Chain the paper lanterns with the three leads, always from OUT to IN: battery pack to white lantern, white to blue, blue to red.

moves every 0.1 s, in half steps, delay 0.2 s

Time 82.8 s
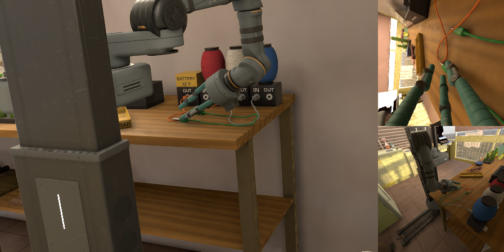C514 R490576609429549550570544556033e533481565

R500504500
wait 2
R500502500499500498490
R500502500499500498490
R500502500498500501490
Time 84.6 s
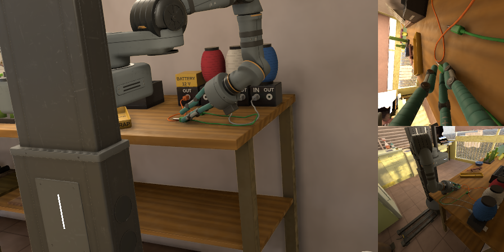C514 R490578609429550550571543556019e533484565

R535442519500522500500
R547458523501530502500
R551478528501534502500
R551492528503536501500
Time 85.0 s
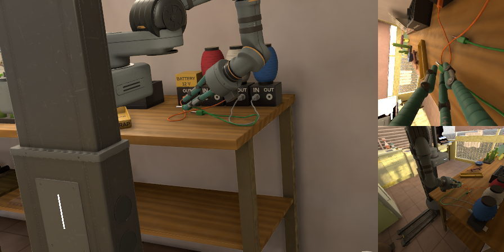C514 R494567611435551556576543549019e531473561

R548500527502538499500
R547502523500538500500
R545500520500536500500
R545500518500536500500
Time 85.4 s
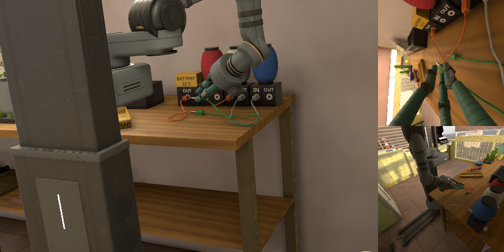C514 R505564617452549572586543528019e531470557

R544502516499536498500
R545502511499536498500
R546502509500536500500
R548502504500538500500
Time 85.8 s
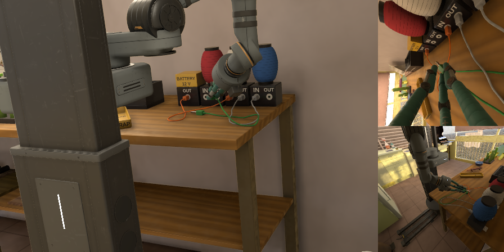C514 R515564621473550582590543503019e529469557

R549502501500538500500
R548502497500536500500
R549504495500536500500
R552504492500538500500
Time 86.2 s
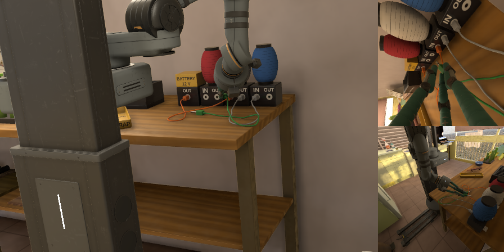C514 R525564622497550587587543478019e526469558

R553504487500538500500
R558504485499536498500e477506508
R563508486499536498500
R569512490500530500500
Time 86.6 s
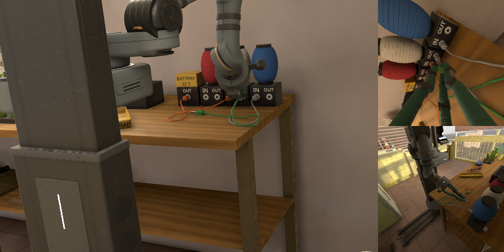C514 R536565620520550584578544455019e523470560

R570518498500524500500
R554524508
R533522515
R513514512
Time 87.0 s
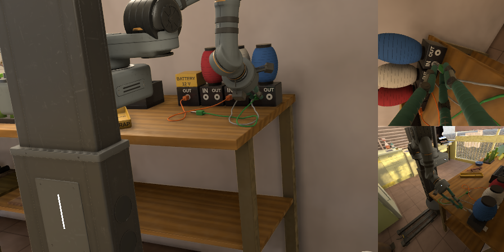C514 R551568618538550578566544439019e522473562

hold
hold
hold
R503500508500502500500
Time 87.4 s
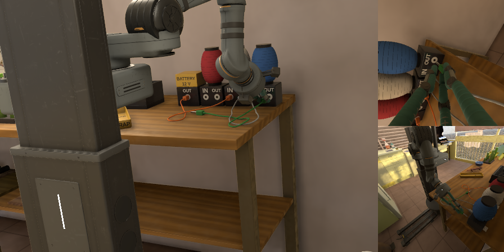C514 R555571620540550577566543438019e524476563

R505500513
R505500515500502500500
R507500512
R509500512
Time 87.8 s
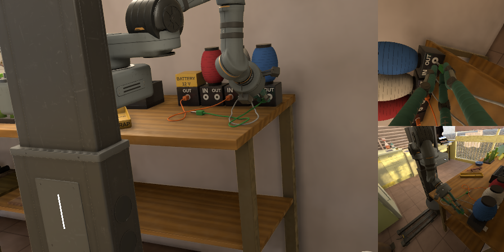C514 R556571622541550577565543438019e524476564

R509500512
R509500518
R509500520
R510498522
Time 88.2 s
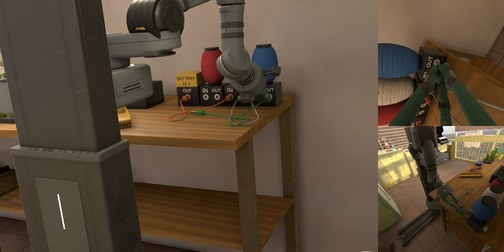C514 R557571624541550577565543437019e524476566

R511496526
R511496526
R513496529
R514496533
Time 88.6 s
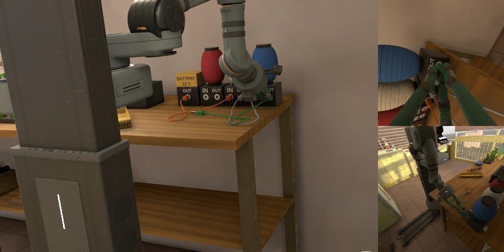C514 R559571627541551576564543437019e524475567

R514496533
R512496527
R514496531
hold
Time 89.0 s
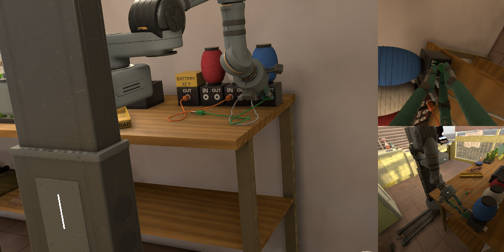C514 R560571630541551575564543436019e524475569

hold
R509498520
R503498509
R501500502
R497500499
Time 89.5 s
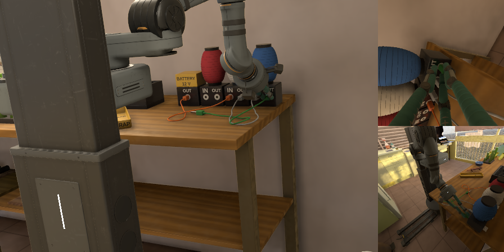C514 R560571630541551575564543436019e524475569

R497500499
hold
hold
R497500497502500499514
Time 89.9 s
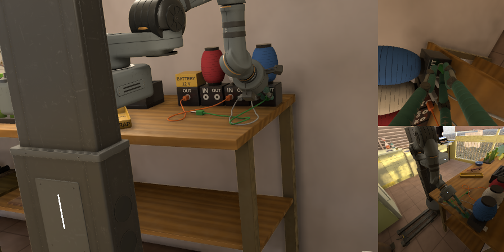C514 R560571630541550576564543437019e524476568

hold
hold
hold
hold
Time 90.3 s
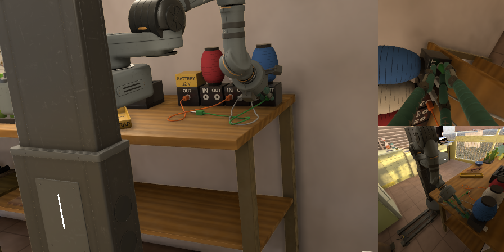C514 R559571629542549576564543437027e524476568

hold
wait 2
R494486489
R483472476500498500500
R466468472498488501500
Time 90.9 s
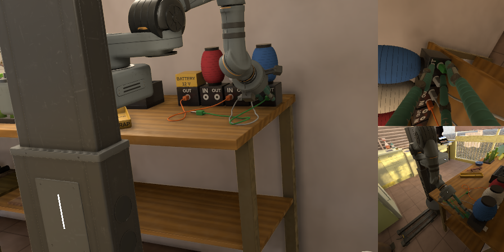C514 R559571629542549576564543437033e524476568

R455474476498478501500
R455486487497472499500
R456496495496466499500
R456502497496464499500
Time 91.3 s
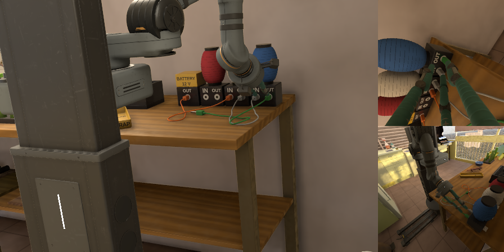C514 R553565624535550579569543442033e523470563

R461502497498464501500
R463500497496466501500
R465500498496466499500
R465500498496464499500
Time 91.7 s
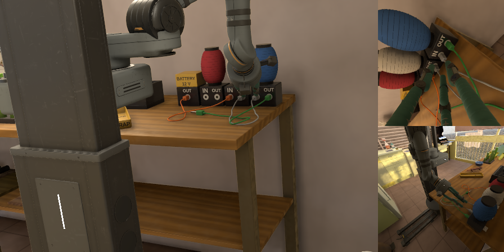C514 R543565623515552584582541460033e527468557

R465502498496464499500
R467502497496466499500
R464502496498466501500
R464500496496466501500
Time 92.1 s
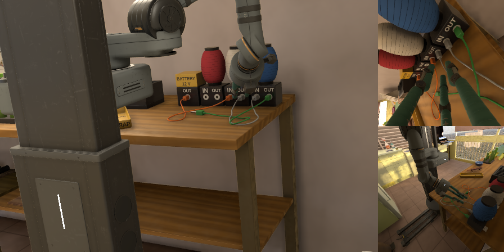C514 R536565623493555583590539481033e531467554

R466500495496466499500
R464502496496466499500
R464504496496466499500
R464506496497466499500
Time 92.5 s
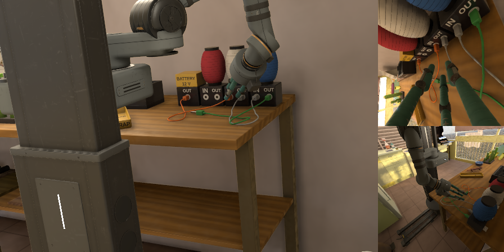C514 R529565622473557577592539503033e533467555

R462508495497466499500
R459512494496466499500
R459516494496466499500
R464518494496472499500
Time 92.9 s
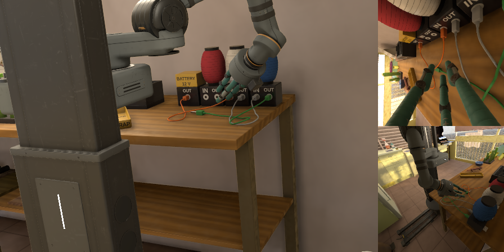C514 R521566621455560566589539526033e534469559

R468516495497478499500
R482510496500488500500
R494504500500496500500
R500500500
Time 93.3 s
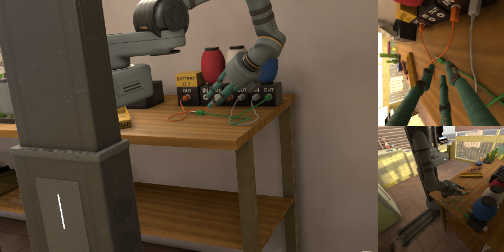C514 R513570619442562553581539543033e534472565

hold
R498502501
R495510508504500505500
R491520516509500512500
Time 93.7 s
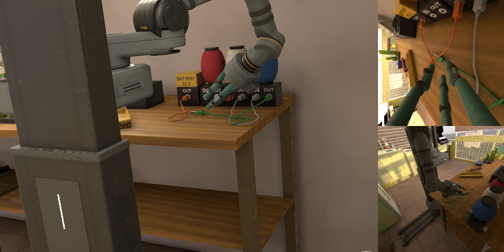C514 R512570619441562552580539545033e534472565

R487528524512500515500
R482528526513500512500
R475520526509500507500
R475512524503502503500
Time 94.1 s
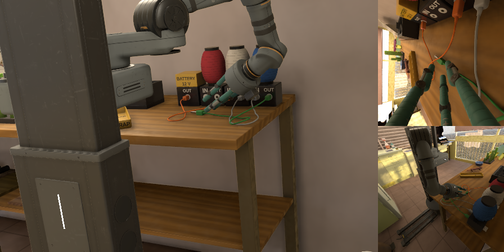C514 R510574622437554555577543547033e537481568

R478506521
R484506514
R491504505
R496502501
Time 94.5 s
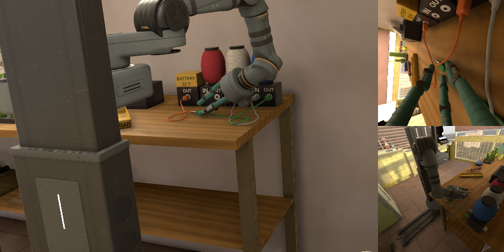C514 R505577628435550557576543548033e536486572

hold
hold
R496502501500498500467
hold
R495502504
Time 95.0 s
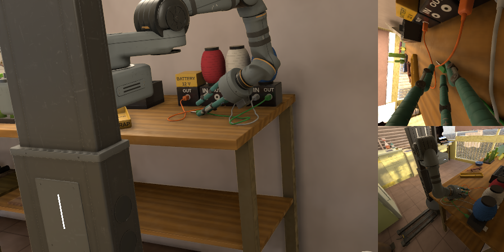C514 R504577628435550558576543548033e535486573

hold
hold
hold
hold
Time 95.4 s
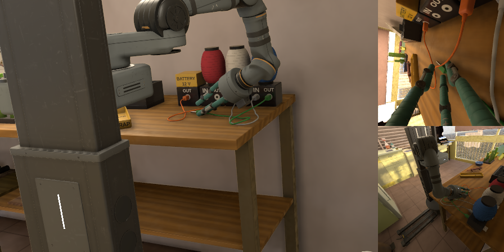C514 R504577629435550557576543549033e535486573

hold
hold
hold
hold
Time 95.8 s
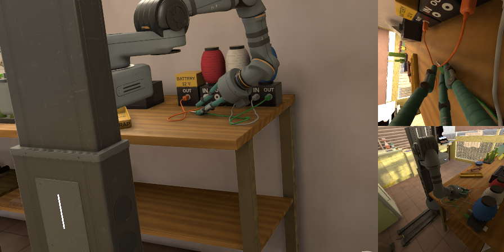C514 R503578629435550557576543549020e535486574

R513498483
R527494463
R540486445
R541476443500502500500
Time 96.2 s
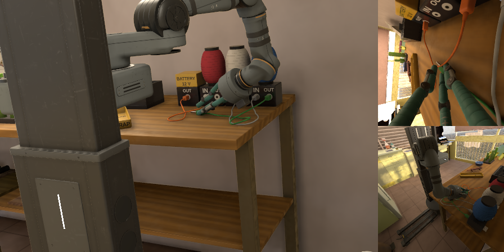C514 R504578628435550557576543549019e536486572

R524460468500512500500
R501454502498524501500
R487466524498530501500
R483484530501532502500
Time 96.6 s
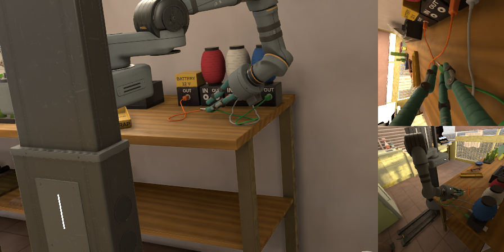C514 R512572617438550560578543545019e540481562

R485496529503534501500e470488507
R487500528500536500500e464494513
R486500526500534500500
R486502526500534500500
